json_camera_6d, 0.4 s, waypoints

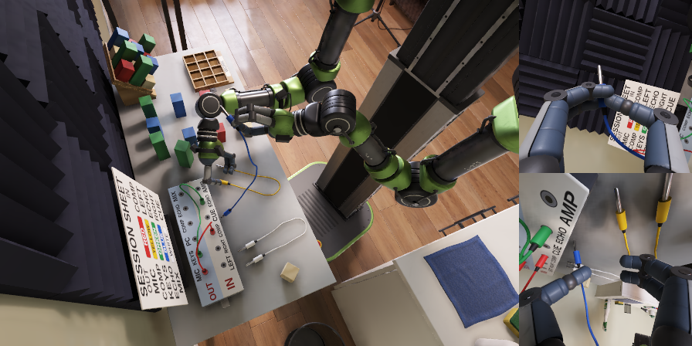R -112 19 969, 31 74 59, 47 -66 59, 36, tips 0 -27 130, 12 26 131, -12 26 131. L -63 -116 683, -99 -4 -10, -11 28 95, 0, tips 0 7 126, 12 1 128, -12 -14 132. Base. Camera 1747, 7 -44 -89
{"right": {"position": [-0.112, 0.019, 0.969], "rotation": [-0.829, -0.095, 0.551, 0.466, -0.661, 0.588], "gripper": 0.036, "thumb": [0.000, -0.027, 0.130], "index": [0.012, 0.026, 0.131], "middle": [-0.012, 0.026, 0.131]}, "left": {"position": [-0.063, -0.116, 0.683], "rotation": [0.007, -0.959, 0.283, -0.110, 0.281, 0.953], "gripper": 0.000, "thumb": [0.000, 0.007, 0.126], "index": [0.012, 0.001, 0.128], "middle": [-0.012, -0.014, 0.132]}, "base": [0.000, 0.000, 0.000]}

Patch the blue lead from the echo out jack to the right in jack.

{"right": {"position": [-0.108, 0.029, 0.972], "rotation": [-0.760, -0.091, 0.643, 0.551, -0.615, 0.564], "gripper": 0.036, "thumb": [0.000, -0.027, 0.130], "index": [0.012, 0.026, 0.131], "middle": [-0.012, 0.026, 0.131]}, "left": {"position": [-0.061, -0.129, 0.664], "rotation": [0.036, -0.937, 0.347, -0.147, 0.339, 0.929], "gripper": 0.000, "thumb": [0.000, 0.001, 0.123], "index": [0.012, 0.005, 0.126], "middle": [-0.012, -0.004, 0.126]}, "base": [0.000, -0.001, 0.000]}
